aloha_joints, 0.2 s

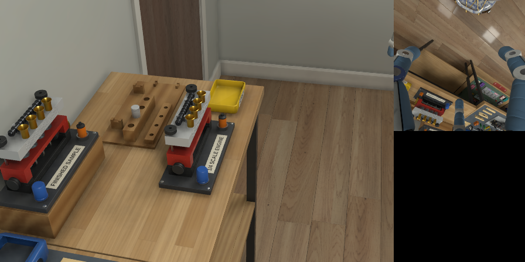R joints 1 5 0 76 0 99 -83, 438 -3 298, 0 0 -100, 13 99 0, 134, tips 0 -75 147, 65 38 147, -65 38 147. Torso joints 428. Base. Camera 878 1062 872, 4 -80 -60, -100 -1 -5
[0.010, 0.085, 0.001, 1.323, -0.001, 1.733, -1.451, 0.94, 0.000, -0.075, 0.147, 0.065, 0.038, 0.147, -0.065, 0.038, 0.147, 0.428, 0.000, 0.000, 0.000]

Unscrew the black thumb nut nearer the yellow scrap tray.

[0.001, 0.084, -0.022, 1.347, 0.001, 1.711, -1.065, 0.82, 0.000, -0.066, 0.146, 0.056, 0.033, 0.146, -0.056, 0.033, 0.146, 0.428, 0.000, 0.000, 0.000]
